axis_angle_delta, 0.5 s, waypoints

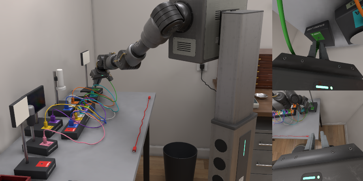R 539 -270 342, 46 54 -71, 76 -65 0, 20. L 784 94 75, 57 -7 -82, 13 99 0, 12. Base. Camera -720 1202 625, 68 -66 -31, -70 -71 -2

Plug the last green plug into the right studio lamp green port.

right position: 0.0 0.0 0.0
left position: 0.0 0.2 -1.3; gripper: 0.0
